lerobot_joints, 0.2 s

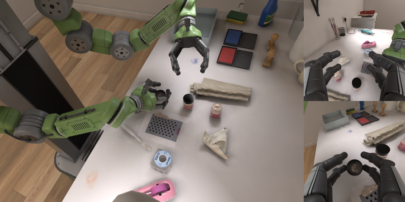R joints -22 -31 75 65 71 -86 71, 465 142 85, 21 82 -53, 94 -33 -13, 29, tips 18 -23 147, 18 23 146, -18 27 148, -18 -27 148. L joints 27 6 47 72 125 -133 77, 567 179 211, 35 -87 -34, -93 -35 -7, 65, tips 18 41 147, 18 -41 146, -18 -41 146, -18 41 146. Torso joints 565. Camera 703 -299 736, -32 49 -81, 91 39 -12
{"right_j1.pos": -22.0, "right_j2.pos": -31.1, "right_j3.pos": 75.3, "right_j4.pos": 65.1, "right_j5.pos": 70.7, "right_j6.pos": -86.1, "right_j7.pos": 71.3, "right_grip.pos": 23, "right_thumb_x.pos": 18.4, "right_thumb_y.pos": -22.8, "right_thumb_z.pos": 146.8, "right_index_x.pos": 18.4, "right_index_y.pos": 22.6, "right_index_z.pos": 146.4, "right_middle_x.pos": -18.4, "right_middle_y.pos": 27.3, "right_middle_z.pos": 147.7, "right_ring_x.pos": -18.4, "right_ring_y.pos": -26.8, "right_ring_z.pos": 148.0, "left_j1.pos": 26.7, "left_j2.pos": 6.2, "left_j3.pos": 46.7, "left_j4.pos": 72.3, "left_j5.pos": 124.7, "left_j6.pos": -132.6, "left_j7.pos": 76.6, "left_grip.pos": 52, "left_thumb_x.pos": 18.4, "left_thumb_y.pos": 40.8, "left_thumb_z.pos": 146.6, "left_index_x.pos": 18.4, "left_index_y.pos": -40.6, "left_index_z.pos": 146.2, "left_middle_x.pos": -18.4, "left_middle_y.pos": -40.6, "left_middle_z.pos": 146.2, "left_ring_x.pos": -18.4, "left_ring_y.pos": 40.6, "left_ring_z.pos": 146.1, "t1.pos": 565.0}

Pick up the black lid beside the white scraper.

{"right_j1.pos": -17.6, "right_j2.pos": -28.2, "right_j3.pos": 76.0, "right_j4.pos": 60.8, "right_j5.pos": 80.2, "right_j6.pos": -87.4, "right_j7.pos": 76.4, "right_grip.pos": 24, "right_thumb_x.pos": 18.4, "right_thumb_y.pos": -23.1, "right_thumb_z.pos": 146.8, "right_index_x.pos": 18.4, "right_index_y.pos": 23.4, "right_index_z.pos": 146.8, "right_middle_x.pos": -18.4, "right_middle_y.pos": 16.9, "right_middle_z.pos": 145.7, "right_ring_x.pos": -18.4, "right_ring_y.pos": -16.3, "right_ring_z.pos": 145.0, "left_j1.pos": 26.7, "left_j2.pos": 6.2, "left_j3.pos": 46.7, "left_j4.pos": 72.3, "left_j5.pos": 124.7, "left_j6.pos": -132.6, "left_j7.pos": 76.6, "left_grip.pos": 52, "left_thumb_x.pos": 18.4, "left_thumb_y.pos": 40.8, "left_thumb_z.pos": 146.6, "left_index_x.pos": 18.4, "left_index_y.pos": -41.0, "left_index_z.pos": 146.2, "left_middle_x.pos": -18.4, "left_middle_y.pos": -41.0, "left_middle_z.pos": 146.2, "left_ring_x.pos": -18.4, "left_ring_y.pos": 40.9, "left_ring_z.pos": 146.2, "t1.pos": 565.0}
